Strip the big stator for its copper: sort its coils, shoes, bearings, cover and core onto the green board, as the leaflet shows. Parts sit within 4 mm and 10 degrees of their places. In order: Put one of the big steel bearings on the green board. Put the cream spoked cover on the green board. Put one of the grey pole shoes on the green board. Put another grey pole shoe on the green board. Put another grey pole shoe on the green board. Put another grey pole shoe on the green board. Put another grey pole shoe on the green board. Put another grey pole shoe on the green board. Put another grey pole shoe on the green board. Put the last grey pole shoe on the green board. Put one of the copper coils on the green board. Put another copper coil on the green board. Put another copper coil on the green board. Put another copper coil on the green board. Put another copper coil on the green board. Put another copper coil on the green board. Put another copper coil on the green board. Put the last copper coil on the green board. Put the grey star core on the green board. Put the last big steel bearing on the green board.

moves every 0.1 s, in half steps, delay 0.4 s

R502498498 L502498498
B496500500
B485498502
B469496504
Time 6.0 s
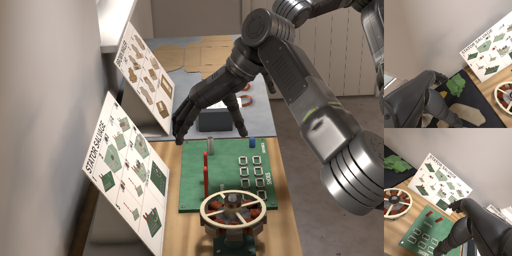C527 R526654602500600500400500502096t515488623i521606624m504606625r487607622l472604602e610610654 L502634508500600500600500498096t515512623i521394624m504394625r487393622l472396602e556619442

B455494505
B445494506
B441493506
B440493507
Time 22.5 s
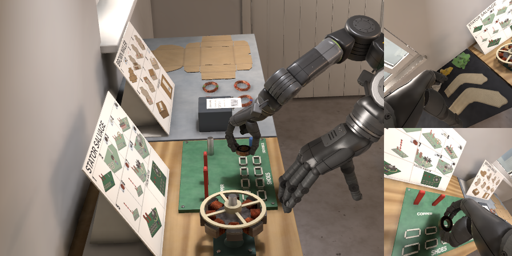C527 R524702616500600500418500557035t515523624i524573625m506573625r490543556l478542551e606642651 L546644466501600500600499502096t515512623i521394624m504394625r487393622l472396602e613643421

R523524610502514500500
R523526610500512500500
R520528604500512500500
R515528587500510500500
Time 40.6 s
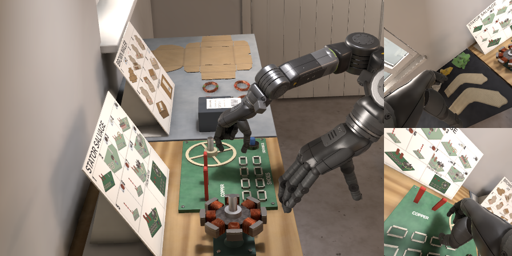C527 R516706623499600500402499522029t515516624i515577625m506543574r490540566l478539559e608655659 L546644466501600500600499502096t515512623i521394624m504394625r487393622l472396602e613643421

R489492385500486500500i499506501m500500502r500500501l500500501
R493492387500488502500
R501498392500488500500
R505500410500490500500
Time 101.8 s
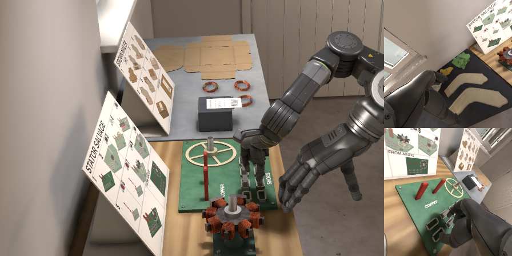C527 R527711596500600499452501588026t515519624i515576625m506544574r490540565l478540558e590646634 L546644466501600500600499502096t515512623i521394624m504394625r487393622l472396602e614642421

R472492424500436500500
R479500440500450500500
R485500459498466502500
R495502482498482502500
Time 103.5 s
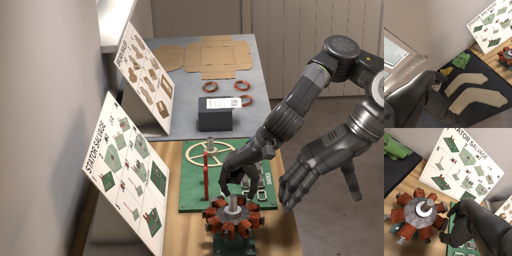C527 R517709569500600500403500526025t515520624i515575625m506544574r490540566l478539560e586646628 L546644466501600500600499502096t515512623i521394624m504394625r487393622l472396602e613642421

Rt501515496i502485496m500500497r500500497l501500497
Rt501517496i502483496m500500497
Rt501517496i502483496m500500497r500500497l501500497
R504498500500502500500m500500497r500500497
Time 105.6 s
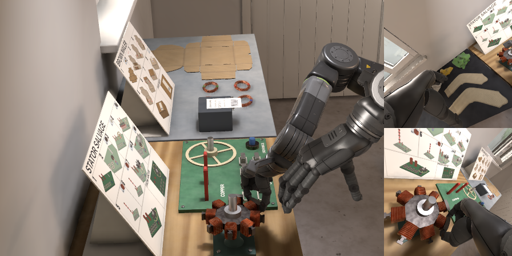C527 R527711562500600500443500582018t515524624i514569625m506545563r490543556l478542551e581645609 L546644466501600500600499502096t515512623i521394624m504394625r487393622l472396602e613643421

R502464502
R502464502
R502468502
R502476506
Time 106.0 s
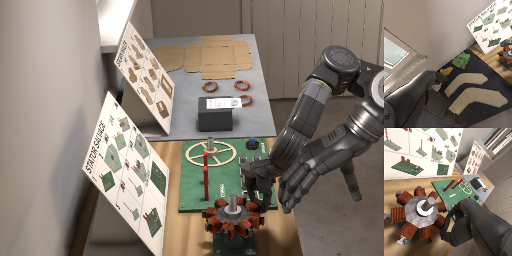C527 R528709561500600500451500587018t515524624i514569625m506545563r490543556l478542551e580645605 L546644466501600500600499502096t515512623i521394624m504394625r487393622l472396602e613643421

R501482516500502500500
R497488540500508500500
R495494564500516500500
R491512586498528500500
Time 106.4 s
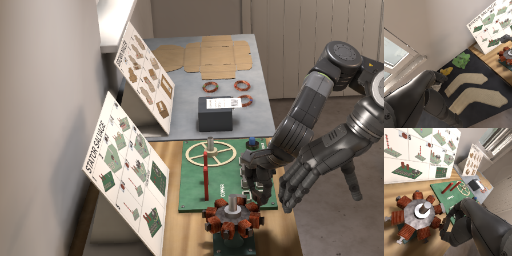C527 R528704561500600500451500587018t515524624i514569625m506545563r490543556l478542551e581642605 L546644466501600500600499502096t515512623i521394624m504394625r487393622l472396602e613642421

R490532594498536500500
R488552595500540500500
R488560593502542500500t500517496
R491562590502542500500
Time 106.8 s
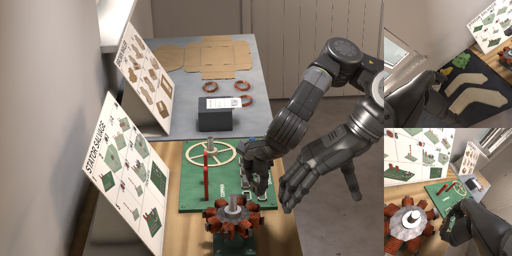C527 R527701569500600500457500590018t515524624i514569625m506545563r490543556l478542551e582641609 L546644466501600500600499502096t515512623i521394624m504394625r487393622l472396602e613642421

R493558582500538500500
R497544562500530502500
R500530544500520502500
R502514520
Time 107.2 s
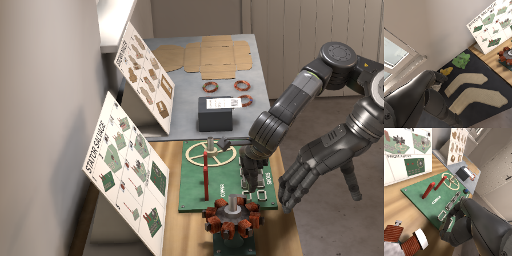C527 R525712587500600500483500599018t515524624i514569625m506545563r490543556l478542551e582647618 L546644466501600500600499502096t515512623i521394624m504394625r487393622l472396602e613643421

R501504508500504500500e498502496
Re499496492
R502496500
hold
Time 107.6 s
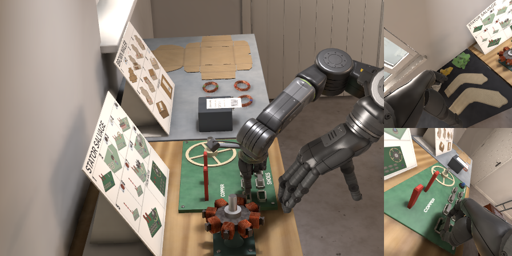C527 R524720598499600500501500600018t514524624i514569625m506545563r490543556l478542551e582653622 L546644466501600500600499502096t515512623i521394624m504394625r487393622l472396602e613643421

hold
R502498502
R502502502
R502508502
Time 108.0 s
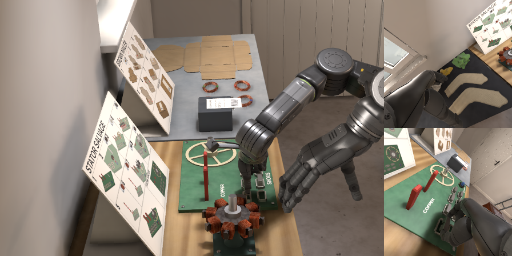C527 R524721598500600500502500600018t514524624i514569625m506545563r490543556l478542551e582653622 L546644466501600500600499502096t515512623i521394624m504394625r487393622l472396602e614642421

R502514502502498502500
R502516500
R504518500
R504514500
R502508502
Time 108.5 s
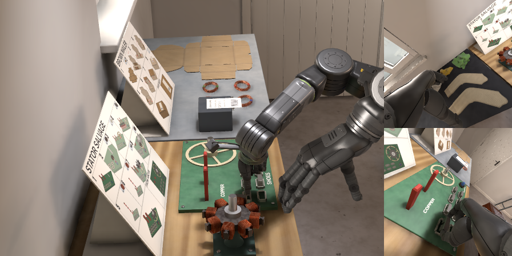C527 R524721598500600500502500600018t514524624i514569625m506545563r490543556l478542551e582653622 L546644466501600500600499502096t515512623i521394624m504394625r487393622l472396602e614642421

hold
hold
R502498500
hold
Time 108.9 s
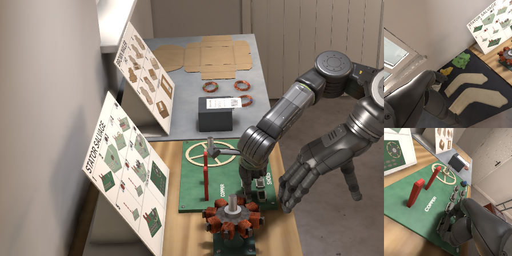C527 R524725598499600501501499600018t514524624i514569625m506545563r490543556l478542551e581655622 L546644466501600500600499502096t515512623i521394624m504394625r487393622l472396602e614642421

hold
Rt501508498i502491498
R502500500t500499500i500499500
Ri500501500
Rt500499500i500502500
Rt500499500i500502500
R502498502t500498500i500503500
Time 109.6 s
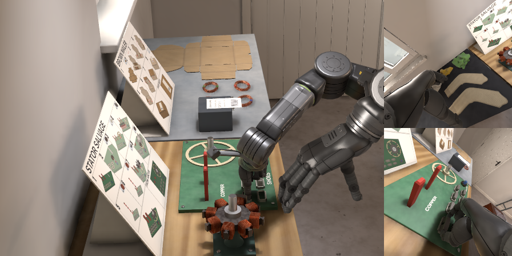C527 R524725598499600501501499600019t514524624i515569625m506545563r490543556l478542551e581655622 L546644466501600500600499502096t515512623i521394624m504394625r487393622l472396602e614642421

R502490502t500497500i500504500
R502480502
R502464502i500501500m500499503r500498502l500499502
R502454500m500499506r500499504
R500460494498492500500t501499500r500498507l501498506
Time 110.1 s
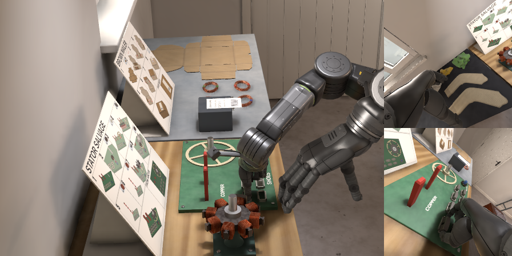C527 R524726598499600501501499600023t514521624i515572625m506545563r490543556l478542551e581655622 L546644466501600500600499502096t515512623i521394624m504394625r487393622l472396602e614642421

R499470488500480500500m500500506l501499503
R496474476500462500500i500501500m500500506r500500504
R493466465500446500500r500500502l500500502
R491456457500434500500r500500502
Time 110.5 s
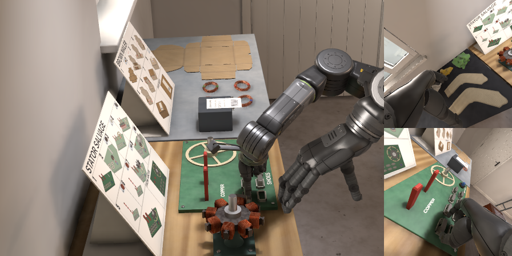C527 R524720598499600501501499600026t514519624i515575625m506544566r490542558l478541552e582653622 L546644466501600500600499502096t515512623i521394624m504394625r487393622l472396602e614642421

R492454453500428500500
R490454451500426500500r500500502l500500502
R490458451500426498500r500499501
R488468447500426500500r500499501
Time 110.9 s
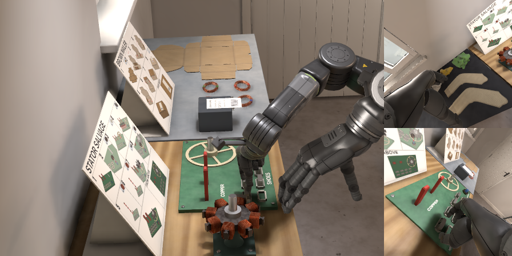C527 R523715594499600500480500598027t515518624i515575625m506544573r490541563l478540556e583649623 L546644466501600500600499502096t515512623i521394624m504394625r487393622l472396602e614642421

R489478443500428500500l501499501e507492509
R489490443498430500500e504496504
R488496445498436500500e500504504
R491502457498450500500
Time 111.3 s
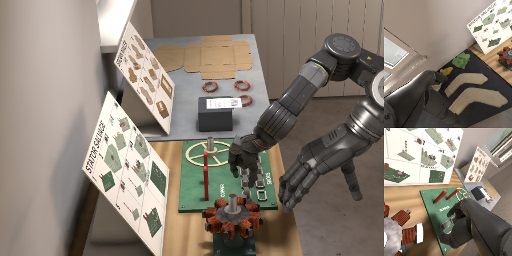C527 R520706584500600500436500577027t515518624i515576625m506544574r490541566l478540559e586644626 L546644466501600500600499502096t515512623i521394624m504394625r487393622l472396602e614642421

R494502471500466500500
R499500488500482500500
hold
hold
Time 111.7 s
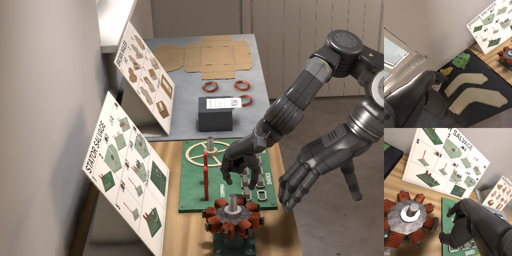C527 R518704573500600500409500540027t515518624i515576625m506544574r490540566l479539560e587643627 L546644466501600500600499502096t515512623i521394624m504394625r487393622l472396602e613642421

hold
hold
hold
hold
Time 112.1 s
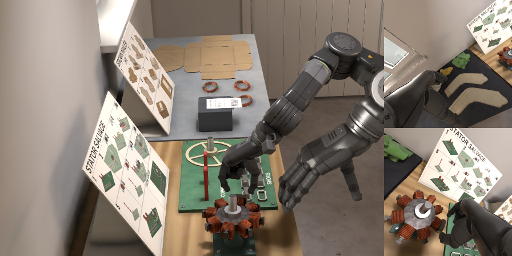C527 R517704569500600501403500525027t515518624i515576625m506544574r490540566l479539560e587644628 L546644466501600500600499502096t515512623i521394624m504394625r487393622l472396602e614642421

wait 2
R502502500
R502510500500502500500
R504520500500504500500
R504526502t500503500i500497500
R502526502t500508500i500492500
R502520502t500502500i501498500
Rt500508499i501492499m500500499r500500498l500500498
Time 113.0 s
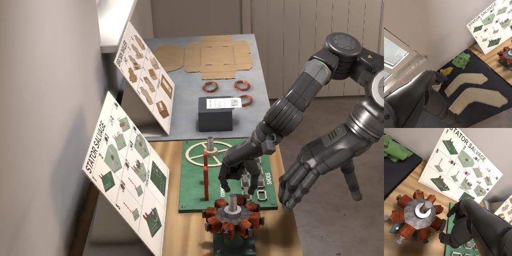C527 R517705569500600500403500526027t515518624i515576625m506544574r490540566l479539560e587645628 L546644466501600500600499502096t515512623i521394624m504394625r487393622l472396602e614642421

Rt500503499i500496499m500500501r500500499l500500499
Rt501509498i501489498m500500498r500500498l500501498
Rt501515496i502484496m500500497r500500497l501500497
Rt501516497i502483496
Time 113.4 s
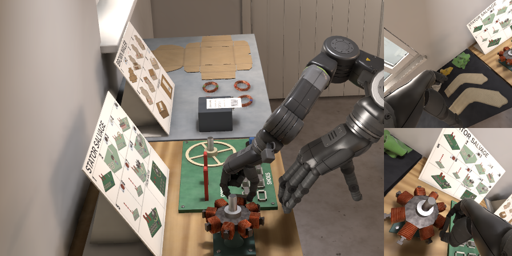C527 R517710569501600500404500527021t515522624i515572625m506544574r490540566l479539560e586647627 L546644466501600500600499502096t515512623i521394624m504394625r487393622l472396602e614642421

R502494502m500500497r500500497l501501498
R502486502m500500497r500500497l500500498
R502476500t501516496m500500497l500500498
R502466500m500500497r500500497l500500498
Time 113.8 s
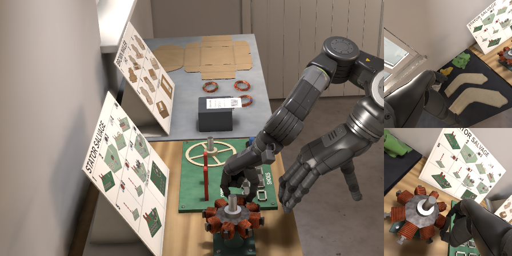C527 R517711569500600500404500527018t515524624i515570625m507544572r490540564l479539557e586647627 L546644466501600500600499502096t515512623i521394624m504394625r487393622l472396602e614642421

R502464500
R502466502m500500497r500501498l500501498
R502474504
R506478506
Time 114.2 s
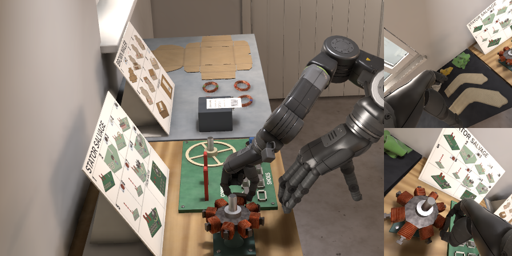C527 R517709569500600500404500527018t515524624i515569625m507544568r490540560l479539554e586646627 L546644466501600500600499502096t515512623i521394624m504394625r487393622l472396602e614642421

R511484517498506500500m500501498r499501499l500501499
R520486530500516502500
R527492542500528500500
R530498549500542500500r500501499l500501499
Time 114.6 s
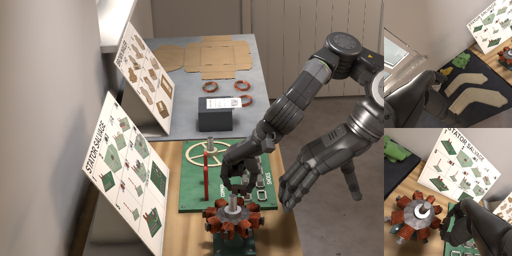C527 R517703569500600500404500527018t515524624i515569625m507544565r490540558l479540552e587644627 L546644466501600500600499502096t515512623i521394624m504394625r487393622l472396602e614642421

R530510549500552500500
R529522542500558500500
R529530538500560500500e491502485
R527534536500560498500e489504483
